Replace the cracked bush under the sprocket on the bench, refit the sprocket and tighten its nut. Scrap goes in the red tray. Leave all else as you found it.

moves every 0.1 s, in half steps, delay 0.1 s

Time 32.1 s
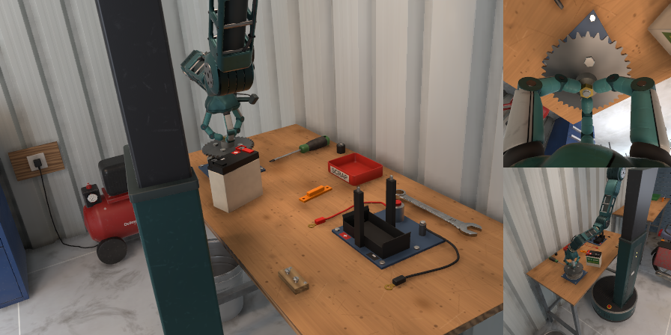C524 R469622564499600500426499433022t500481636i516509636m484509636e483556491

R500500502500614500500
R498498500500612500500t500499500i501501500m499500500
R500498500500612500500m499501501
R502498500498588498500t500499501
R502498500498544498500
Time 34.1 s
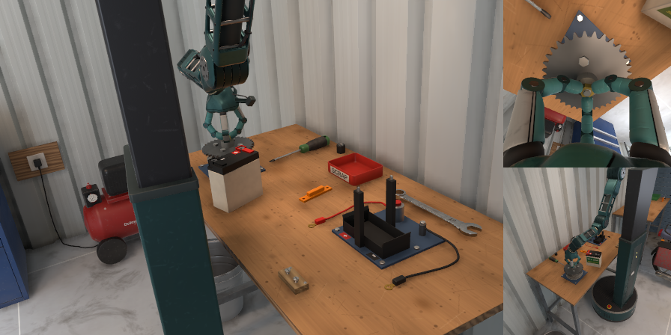C524 R469622565500600499423499436016t500484636i514508636m486508635e480553495

R500498500502388500500
R500500500500394500500
R500498500502400500500
R500498500502430500500
R500498502502468500500
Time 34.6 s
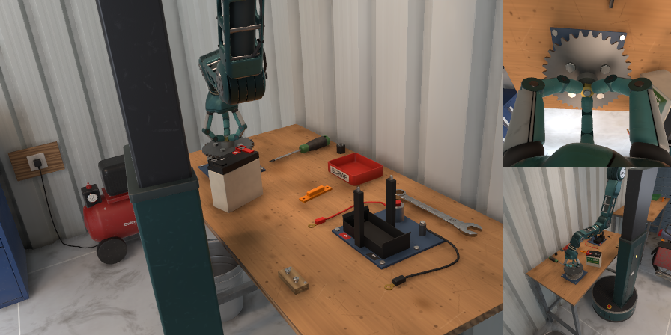C524 R469622565500600500507500400016t500484636i514508636m486508636e488560484

Rt500503498i496497497m504497497
Ri496497497
Ri496497497
R500500500500504500500t500501499i498498499m502499499
R500500500500510500500t500499500i499500500m499500500
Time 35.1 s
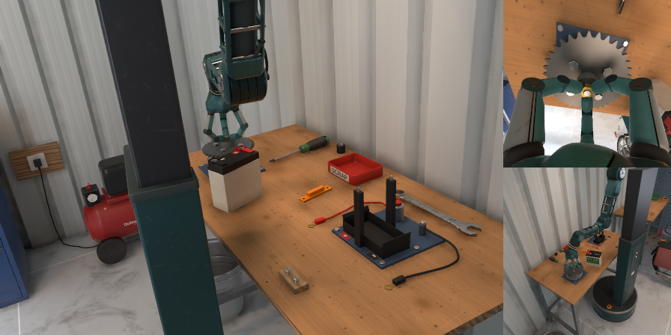C524 R469622565500600500514500401016t500484636i514508636m486508636e489560483

R500500500498538500500i501500500
R500500498498572500500t500498500i502501500m498501500
R500500498500594500500t500498500
R500500500500604498500t500498500
R498500502500612500500
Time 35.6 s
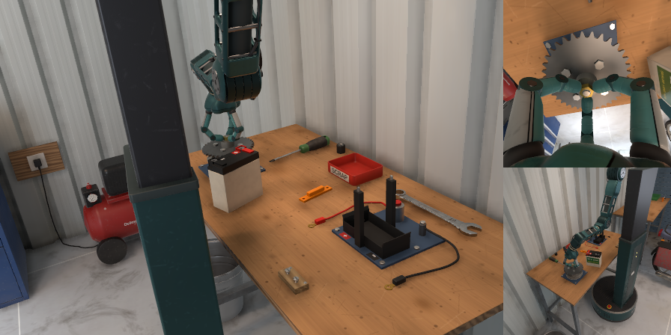C524 R470622564500600500460500408021t500481636i516509636m484509636e486559486

R498500502500614500500
R500500502500612500500
R500500502500612500500i501500500m499501500
R500500500500612500500
R500498500498612500500t500499500
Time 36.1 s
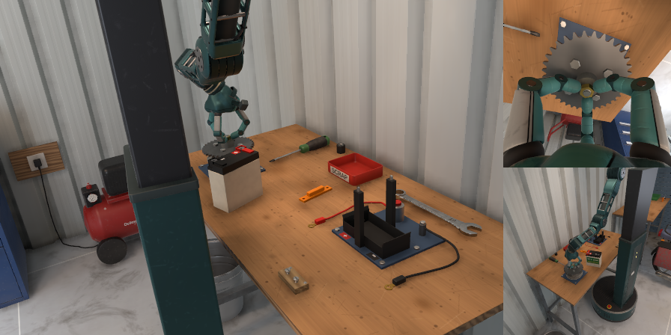C524 R469622565499600501401499486022t500480636i517510636m483510636e478549501

R502498500498592500500
R502498500498550498500
hold
R500498498
hold
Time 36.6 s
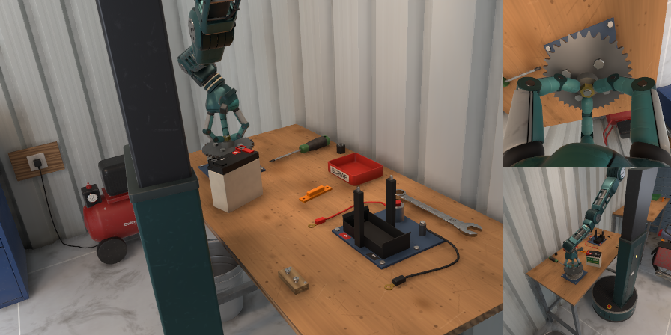C524 R470622565501600500407501538024t500480636i517510636m483510636e474536515

hold
Rt500505500i496498500m504498500
R500500500500498500500
R500500500500494500500i496498500
R500500500500482500500t500499500i499499499m501500499
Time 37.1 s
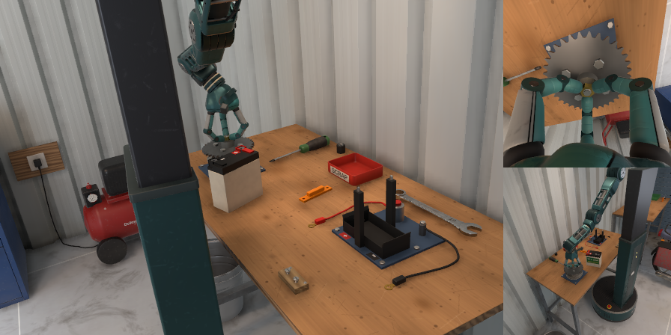C524 R470621565500600500407501536017t500483636i515509637m485509636e474537515

R500500500502448502500t500501498i496498496m503498497
R500500500502410502500t500504497i493496495m506497496
R500500500500392500500t500505497i493496495m506497496
R500500500500388498500t500505497i493496495m506496496
R500500500502388500500
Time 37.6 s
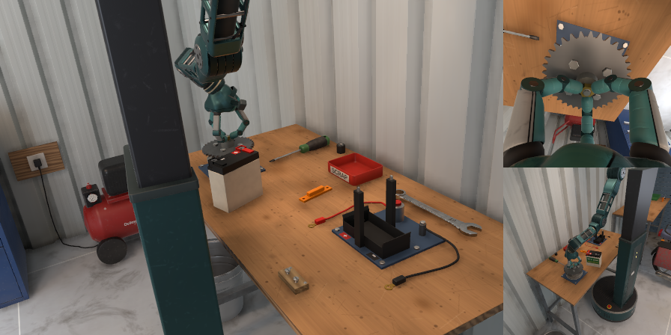C524 R469622565500600500404500472016t500483635i514508636m486508635e477548502

R500500500502388500500
R500500500500388500500
R500500500500388500500
R500500500502394500500
R500500500502400500500
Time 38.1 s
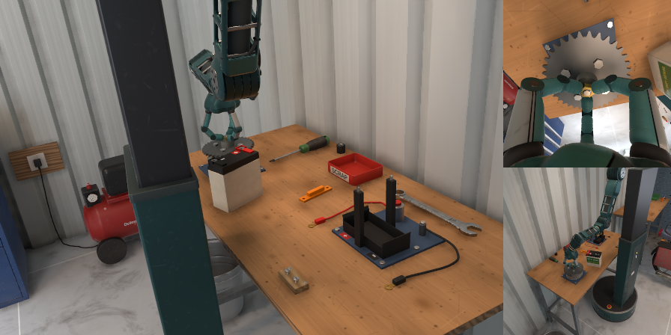C524 R469622564500600499473499404016t500484635i514508636m486508635e486558487

R500498502502430500500
R500498502502468500500
hold
hold
R500500502500506500500i494496496m505497497
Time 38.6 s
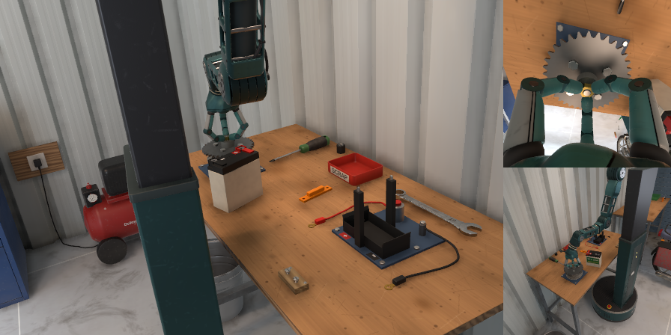C524 R469622564500600501514501401016t500484635i514508636m486508635e490560483

R500500502500518500500t500502499i497498498m502498499
R500500500498548500500t500499500i500500501m500500501
R500500500498580500500i501501500m499501500
R500500500500598500500t500498500i502501500m498501500
R500500500500608498500t500498500
